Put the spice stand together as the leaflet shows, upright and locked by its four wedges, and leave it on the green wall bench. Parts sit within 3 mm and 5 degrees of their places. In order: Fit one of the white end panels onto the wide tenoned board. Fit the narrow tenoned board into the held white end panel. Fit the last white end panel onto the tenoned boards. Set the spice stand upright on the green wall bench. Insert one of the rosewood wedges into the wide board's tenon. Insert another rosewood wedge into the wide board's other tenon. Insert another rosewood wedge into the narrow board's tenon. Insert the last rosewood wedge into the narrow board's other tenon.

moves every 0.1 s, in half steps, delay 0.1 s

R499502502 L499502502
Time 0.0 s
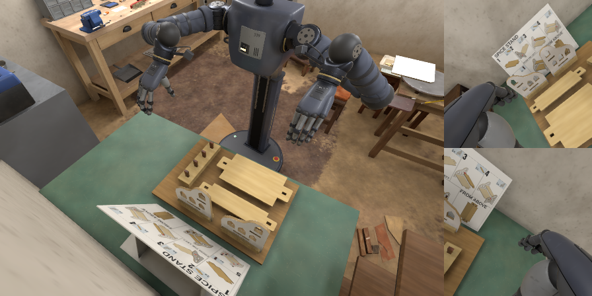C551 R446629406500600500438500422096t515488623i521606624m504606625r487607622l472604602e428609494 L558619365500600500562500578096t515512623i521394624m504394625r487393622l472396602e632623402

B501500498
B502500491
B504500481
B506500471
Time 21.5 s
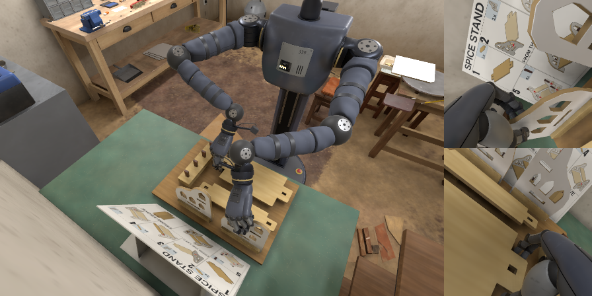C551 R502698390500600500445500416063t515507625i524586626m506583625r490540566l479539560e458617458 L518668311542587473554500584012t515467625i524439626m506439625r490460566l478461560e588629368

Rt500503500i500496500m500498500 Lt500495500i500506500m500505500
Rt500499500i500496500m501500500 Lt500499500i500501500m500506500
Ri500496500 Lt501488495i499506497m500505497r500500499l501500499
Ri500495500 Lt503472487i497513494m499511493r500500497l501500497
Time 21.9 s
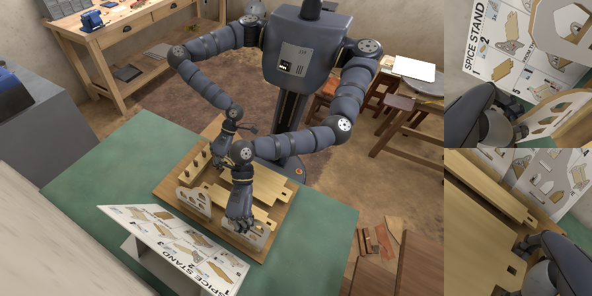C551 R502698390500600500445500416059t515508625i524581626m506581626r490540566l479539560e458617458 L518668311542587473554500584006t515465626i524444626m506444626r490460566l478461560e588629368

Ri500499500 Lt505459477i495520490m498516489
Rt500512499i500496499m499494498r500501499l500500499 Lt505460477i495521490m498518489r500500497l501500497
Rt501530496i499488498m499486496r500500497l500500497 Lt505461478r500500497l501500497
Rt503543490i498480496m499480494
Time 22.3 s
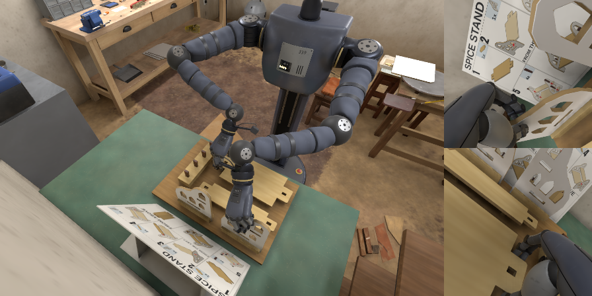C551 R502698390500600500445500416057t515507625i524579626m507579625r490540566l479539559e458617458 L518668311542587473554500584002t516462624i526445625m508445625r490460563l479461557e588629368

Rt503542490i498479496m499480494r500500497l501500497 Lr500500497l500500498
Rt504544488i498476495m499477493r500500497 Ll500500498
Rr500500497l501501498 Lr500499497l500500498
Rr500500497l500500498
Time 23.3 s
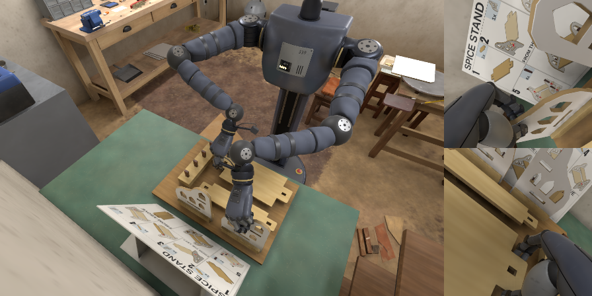C551 R502698390501600500445500416054t515510625i523578625m506578625r490540558l479541552e458617458 L518668311541587473554500584003t515462624i524444625m507444625r490459557l479462554e588629368

hold
hold
Rr500501499
hold
hold
Rm500478494r500502499
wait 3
Rl501498502
Rl502497503
hold
hold
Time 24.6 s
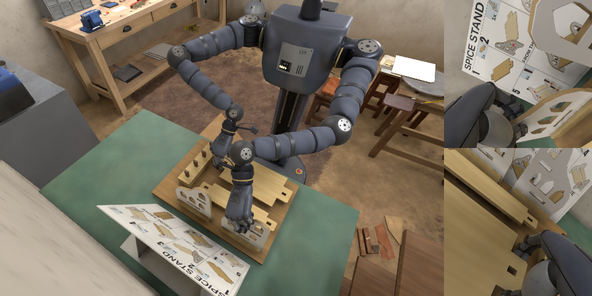C551 R502698390500600500445500416054t515510625i523578625m506578625r490544556l479539553e458617458 L518668311541587473554500584003t515462624i524444625m507444625r490459557l479462554e588629368

hold
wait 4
R499504502 L500486500
R497504501499500497500 L500468500
R497506503497500497500 L500452500
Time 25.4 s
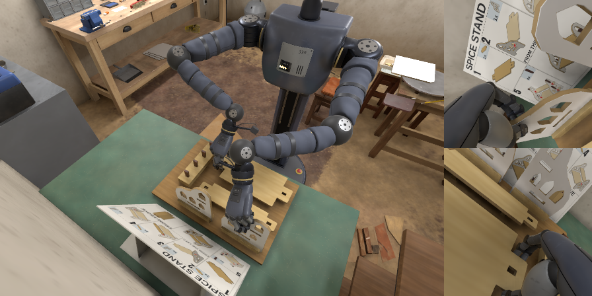C551 R502698389501600500445500416054t515510625i523578625m506578625r490544556l480538554e458617458 L518666311541587473554500584003t515462624i524444625m507444625r490459557l479462554e588629368

R497508503497500497500 L499444502
R497508503497500497500 L502434505501504498500
R497506503497500497500 L507430509501510498500
R497506503 L521454517502520496500e547482476
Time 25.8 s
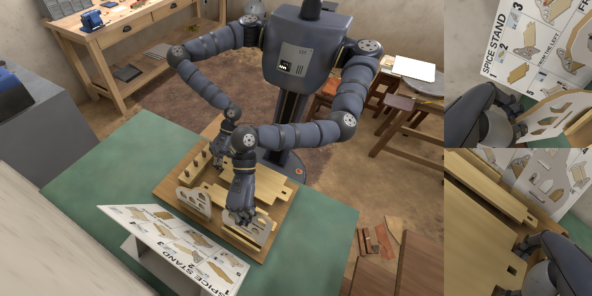C551 R501698390503600497445500416054t515510625i524578625m506578625r490544556l480538554e458618460 L518653311541587472556500583002t515462624i524444625m507444625r490459557l479462554e588623366

R497506503499500497500 L534482527502530496500e567500469
R497508503499500497500 L541498532502536496500e579516472
R497506503497500497500 L540502534502538496500e575514477
R497506503497500497500 L537502535502538494500
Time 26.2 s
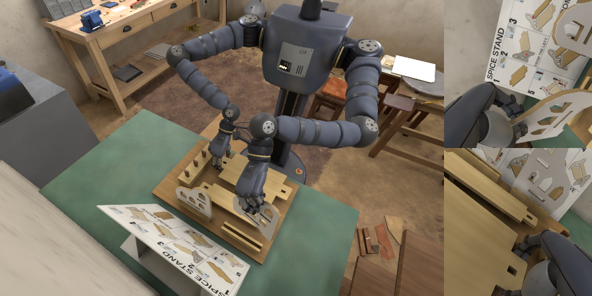C551 R501699390505600497445500417054t515510625i524578625m506578625r490544556l480538554e457618462 L525648317536586463574498568002t515462624i524444625m507444625r490459557l479462554e601623361

R497506503497500497500 L536504534502538494500
R497508503 L536502532502538496500
R497508503499500497500 L538502533502536496500
R497508501497500497500 L538500533502536496500
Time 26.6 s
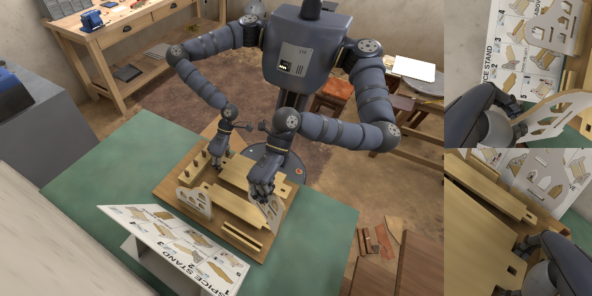C551 R500700391507600495445500417054t515510625i524578625m506578625r490544556l480538554e456619464 L533648324527585455590495544002t515462624i524444625m507444625r490459557l479462554e617626358

R495506502497500497500 L538502533502538496500
R495506502497500497500 L538502533502538494500
R495506502 L539500531502536494500
R497506501499500497500 L537502531502536496500
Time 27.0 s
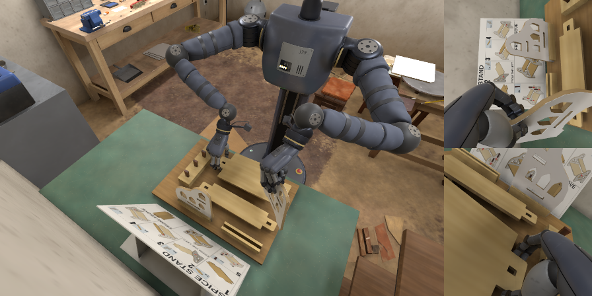C551 R500700391510599493445500417054t515510625i524578625m506578625r490544556l480538554e455620466 L541648331516585449598492517002t515462624i524444625m507444625r490459557l479462554e631627357

R497506501497500497500 L537502531502538496500
R497506503497500497500 L537500531502538496500e560486508
R497506503499500497500 L539500531502538494500
L539502531502536494500
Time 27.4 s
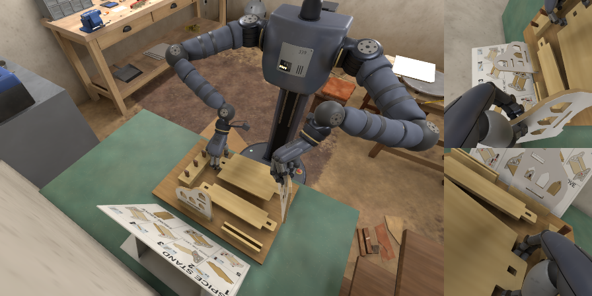C551 R499701391512599492445500417054t515510625i524578625m506578625r490544556l480538554e455621468 L549648338503585447599489489002t515462624i524444625m507444625r490459557l479462554e645626359

L537502531502536496500
L537502531502538496500
L537502531502538496500
L534516527502534496500
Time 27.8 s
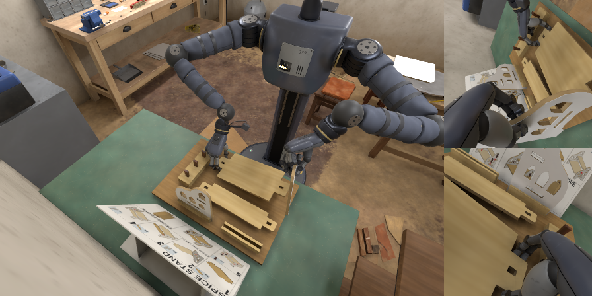C551 R499701391512599492445500417054t515510625i524578625m506578625r490544556l480538554e454621468 L557648344491585448591486462002t515462624i524444625m507444625r490459557l479462554e656625362

L529534523502528496500
L518554514502518496500
L507568505
L499562502
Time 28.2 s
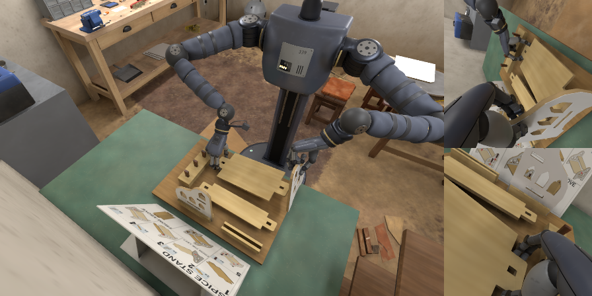C551 R499701391512599492445500417054t515510625i524578625m506578625r490544556l480538554e454621468 L562656349484586451583485446002t515462624i524444625m507444625r490459557l479462554e664626366

L498546499
L498524499
hold
L499502502
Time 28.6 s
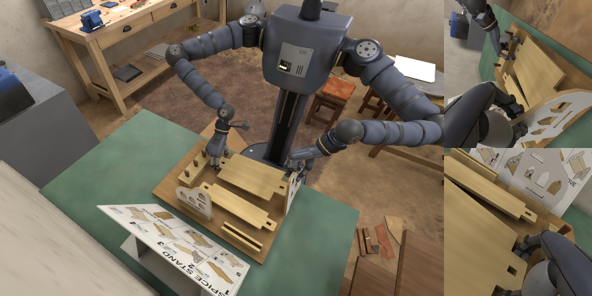C551 R499701391512599492445500417054t515510625i524578625m506578625r490544556l480538554e454621468 L562664349484586451583485446002t515462624i524444625m507444625r490459557l479462554e665629367

hold
hold
hold
L498502499
L498504499
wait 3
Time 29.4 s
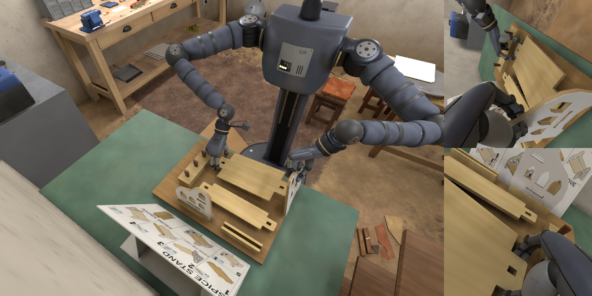C551 R499701391512599492445500417054t515510625i524578625m506578625r490544556l480538554e454621468 L562665349484586451583485446002t515462624i524444625m507444625r490459557l479462554e665629367

L488500504501504498500
L478500506502506496500
L477500508502504496500
L484502506501502498500
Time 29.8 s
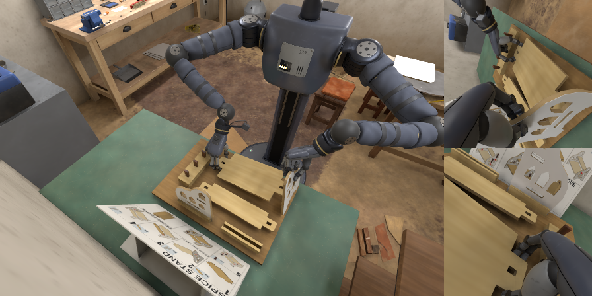C551 R499701391512599492445500417054t515510625i524578625m506578625r490544556l480538554e454621468 L559664349484586452581484444002t515462624i524444625m507444625r490459557l479462554e662630366

L492504503
L497504503
L497506503
L497506503
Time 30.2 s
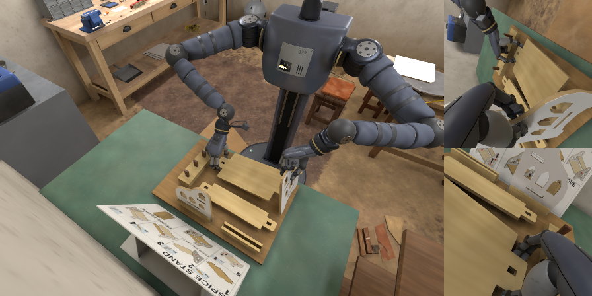C551 R499701391512599492445500417054t515510625i524578625m506578625r490544556l480538554e454621468 L558665350484587452581484443002t515462624i524444625m507444625r490459557l479462554e660631365

L497506501
L497506501
L495504502
L494502504
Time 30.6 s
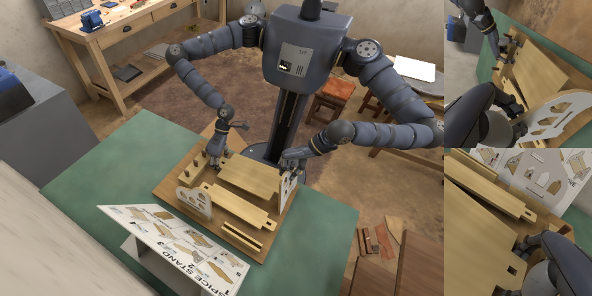C551 R499701391512599492445500417054t515510625i524578625m506578625r490544556l480538554e454621468 L557666351484587453581484443002t515462624i524444625m507444625r490459557l479462554e660631365

L491500505
L491500507
L491500505
hold
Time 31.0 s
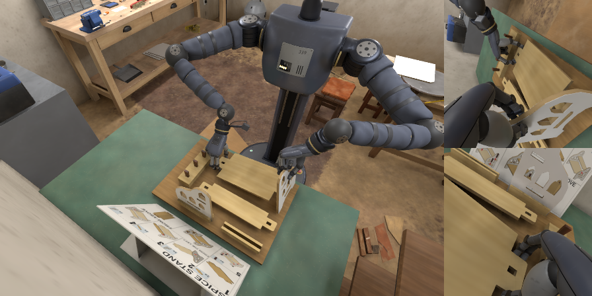C551 R499701391512599492445500417054t515510625i524578625m506578625r490544556l480538554e454621468 L556666352484587453581484443002t515462624i524444625m507444625r490459557l479462554e658632365

hold
hold
L490504509
L478506517502500501500
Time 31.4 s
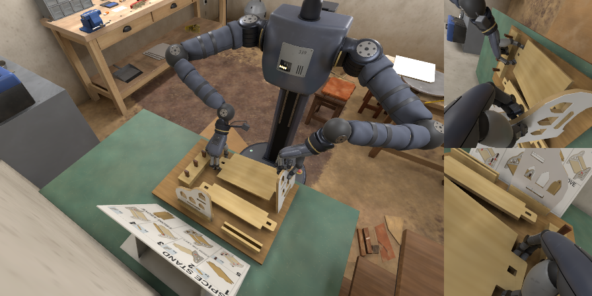C551 R499701391512599492445500417054t515510625i524578625m506578625r490544556l480538554e454621468 L555666352484587452581484444002t515462624i524444625m507444625r490459557l479462554e658632364

L471506523
L473506519499500502500e477500493
L484504513499500502500
hold
